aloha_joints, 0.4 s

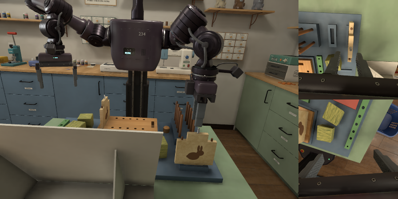R joints 136 50 -132 109 -77 25 -64, 460 -276 215, 0 0 -100, 44 -90 0, 110. L joints 107 6 -143 34 -74 52 25, 671 232 189, -1 0 -100, 100 -4 -1, 34. Torso joints 724. Base. Camera 1146 89 409, -94 0 -33, -2 100 5
[1.875, 0.097, -2.496, 0.589, -1.298, 0.907, 0.430, 0.31, 2.378, 0.872, -2.300, 1.909, -1.348, 0.429, -1.120, 1.00, 0.724, 0.000, 0.000, 0.000]

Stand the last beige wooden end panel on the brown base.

[1.851, 0.085, -2.528, 0.538, -1.286, 0.934, 0.447, 0.31, 2.377, 0.871, -2.301, 1.908, -1.347, 0.429, -1.123, 1.00, 0.724, 0.000, 0.000, 0.000]
